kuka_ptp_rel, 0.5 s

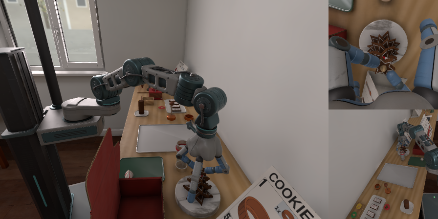R joints 24 38 59 46 0 75 -16, 461 -534 111, 0 0 -100, 70 -71 0, 25, tips 0 -21 128, 102 0 153, 0 23 127, -106 0 152. Torso joints 573. Base. Camera 190 -887 540, 33 85 -42, 94 -35 2

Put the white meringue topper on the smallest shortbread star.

GRIP(40.2)
SET_thumb({thumb_x 0.0, thumb_y -9.5, thumb_z 1.5})
SET_index({index_x 12.9, index_y 0.0, index_z -7.9})
SET_middle({middle_x 0.0, middle_y 9.3, middle_z 2.3})
SET_ring({ring_x -10.9, ring_y 0.0, ring_z -8.0})
